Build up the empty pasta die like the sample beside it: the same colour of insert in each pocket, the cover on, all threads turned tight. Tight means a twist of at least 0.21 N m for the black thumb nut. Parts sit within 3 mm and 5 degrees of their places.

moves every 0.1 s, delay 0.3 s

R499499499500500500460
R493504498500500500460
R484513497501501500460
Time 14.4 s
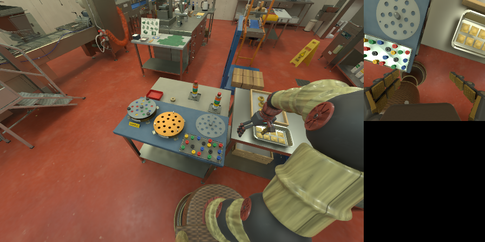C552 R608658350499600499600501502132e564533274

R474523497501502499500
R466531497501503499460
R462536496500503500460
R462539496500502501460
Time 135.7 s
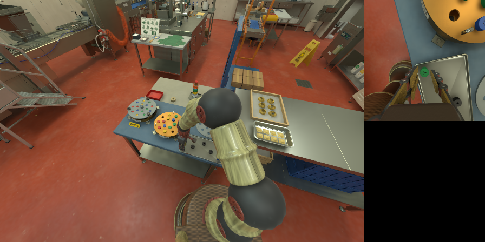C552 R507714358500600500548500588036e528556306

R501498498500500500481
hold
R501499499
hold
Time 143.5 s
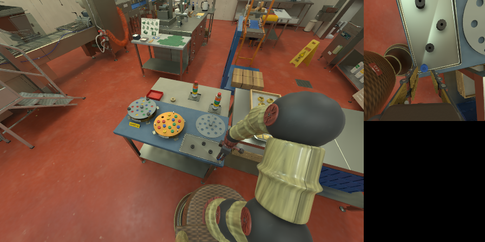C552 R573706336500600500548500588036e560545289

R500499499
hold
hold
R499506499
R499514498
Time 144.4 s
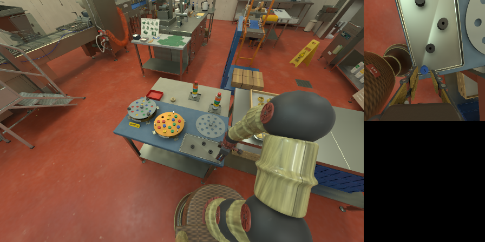C552 R572710336500600500548500588036e561547292

R500505499
hold
hold
R500498498500500500481
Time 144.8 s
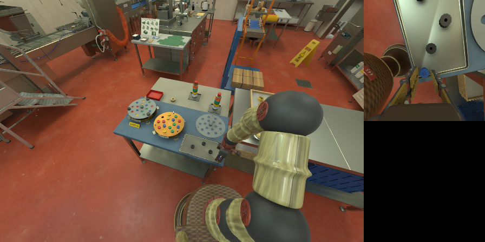C552 R572716336500600500548500588036e562550296

R500499499
hold
hold
hold
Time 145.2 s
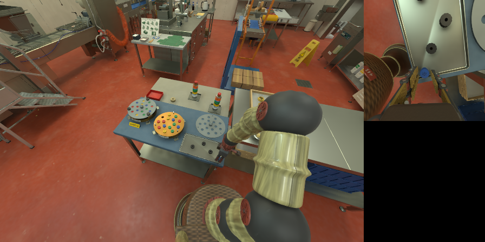C552 R572716336500600500548500588036e562551296

hold
hold
hold
hold
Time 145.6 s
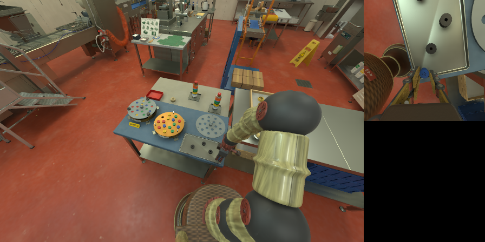C552 R572716336500600500548500588026e562551297

hold
R497487501
R492474506
R481468515
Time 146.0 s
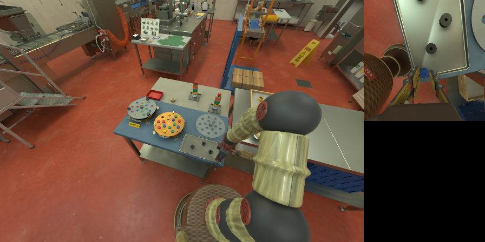C552 R572716336500600500548500588026e562551297

R470469524
R462474530
R459481533
R458486534
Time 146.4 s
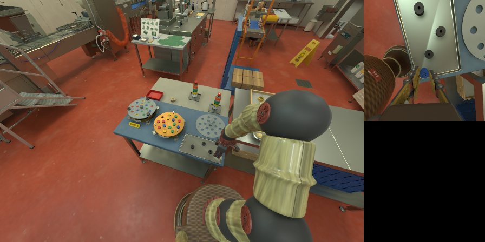C552 R566706341501600500548499587026e558546292

R458489534
R458491534
R458493534
R458494534
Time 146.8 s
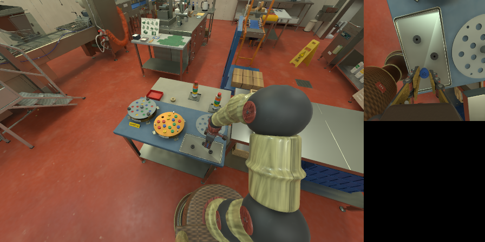C552 R549698355501600500548500588026e550545293

R457495534
R457496535
R458498534
R458498534
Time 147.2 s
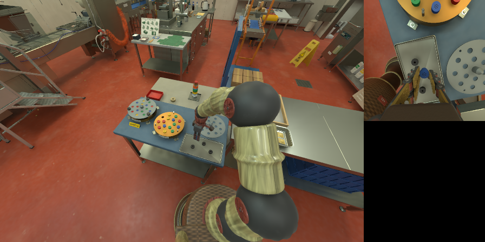C552 R531696370501600500548500588026e543548301

R459498534
R459498535
R459499534
R458499534
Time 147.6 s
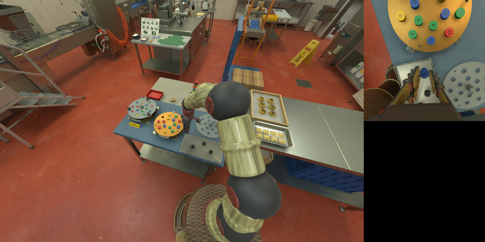C552 R513695385501600499548500588026e534554310

R458499534
R459499534
R459499534
R459500534
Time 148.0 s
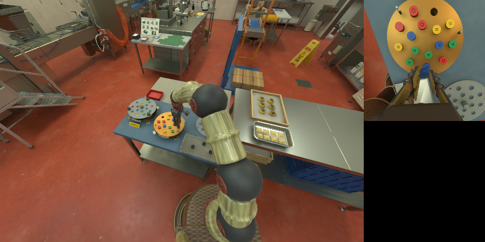C552 R495695401501600499548500588026e525563320

R459500533
R460500532
R462500530
R471502523
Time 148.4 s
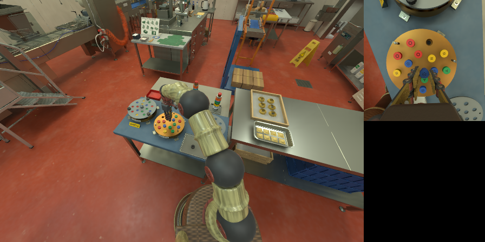C552 R476695416501600499548500588026e515576329

R482502515
R492500507
hold
hold
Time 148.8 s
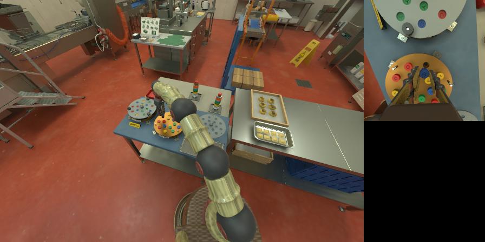C552 R462697428501600499548500588026e507593337

hold
hold
hold
R502502499
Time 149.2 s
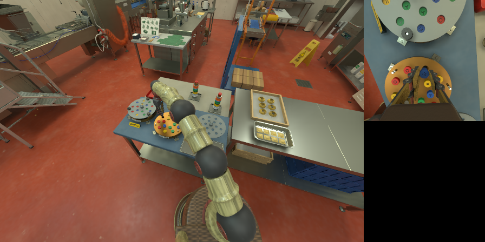C552 R460697430500600500548500588026e505596339

R503505500
R504507501
R503507501
R502510499
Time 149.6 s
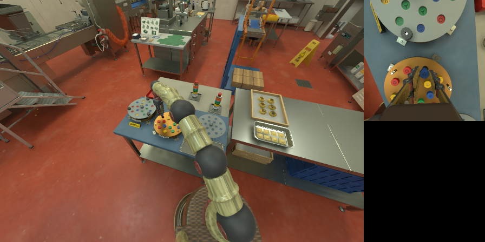C552 R461698430500600500548500588026e505596339

R501512498
R501512498
R501510499501500501510
R501506499
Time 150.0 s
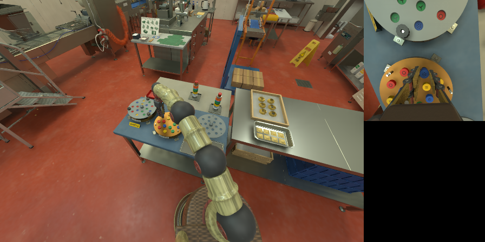C552 R461703430501600500548500588026e505599340

R501501499500500500500
hold
hold
hold
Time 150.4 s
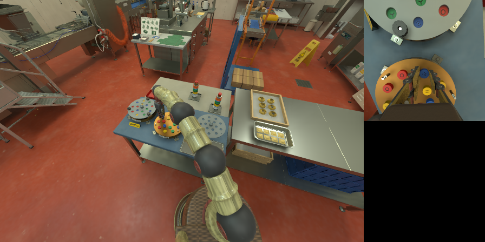C552 R461707431500600500548500588026e505601341

hold
hold
hold
hold
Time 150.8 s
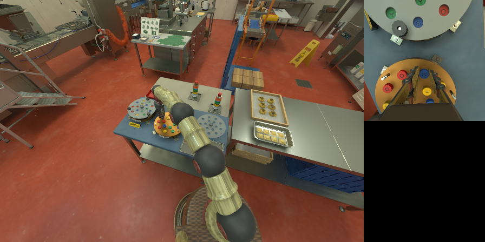C552 R461707431500600500548500588031e505602341

hold
hold
R502497497
hold
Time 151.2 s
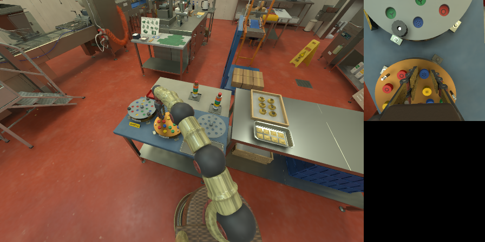C552 R461707430500600500548500588036e505602341

hold
hold
R502486499
R506474498
R520468496
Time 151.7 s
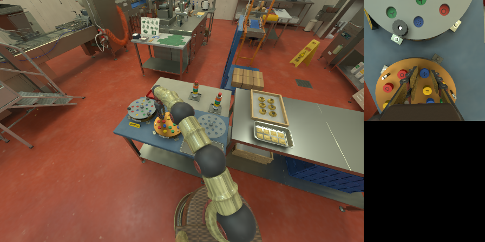C552 R461707430500600500548500588036e505601341

R536472493500500500510
R547480493
R551489493
R552496492
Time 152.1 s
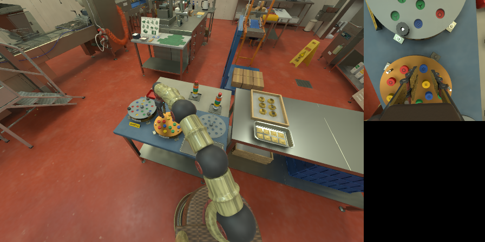C552 R465699429500600500548500588036e508594339

R551497493
R551498492
R552498492
R553497492
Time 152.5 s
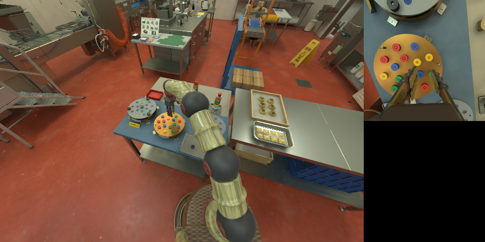C552 R485694427500600500548500588041e518582336

R553498492
R552498492
R552499492
R552499492
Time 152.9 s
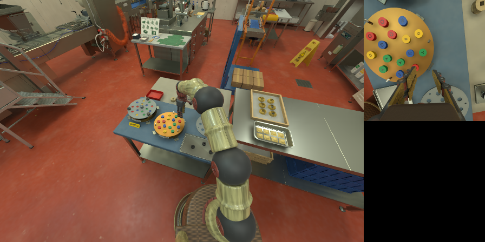C552 R507694424500600500548500588046e530574333

R552499492
R552501492
R552502493
R552504492
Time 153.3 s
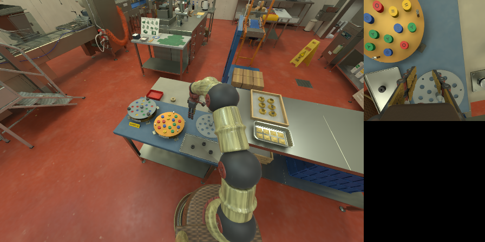C552 R529694421499600500548500588046e540570331

R551506492
R548512492
R543517493
R529518495
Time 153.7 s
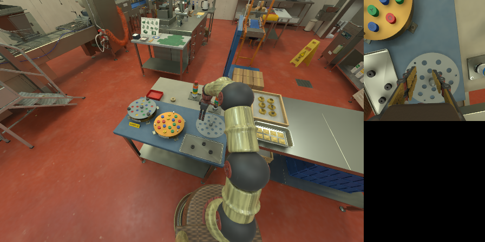C552 R551696417499600500548500588046e551568330

R515515498
R504509498
R500502498
hold
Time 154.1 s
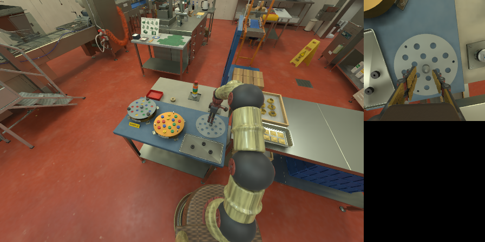C552 R568703415499600500548500588046e559571331

hold
hold
hold
R500499500
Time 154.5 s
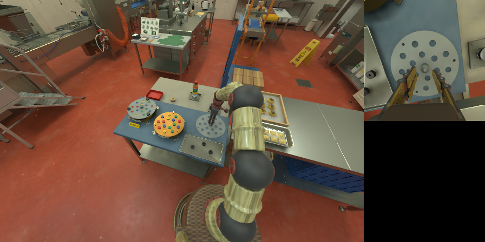C552 R570706415500600500548500588046e560572332

R499499500
hold
hold
hold
